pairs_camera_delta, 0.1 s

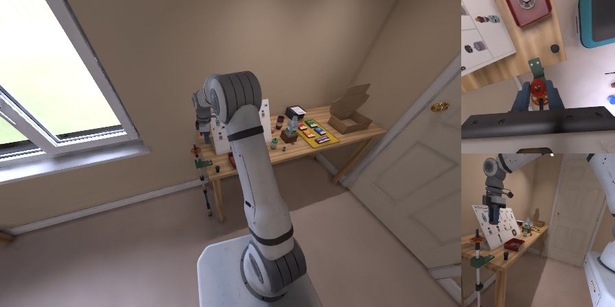R -126 -75 828, 0 69 72, 8 72 -69, 27. Camera 749, 0 -70 -71

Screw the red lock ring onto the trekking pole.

position x=-30 y=-6 z=-10 rotation rx=+0.0 ry=-6.6 rz=-6.7 grip=-26
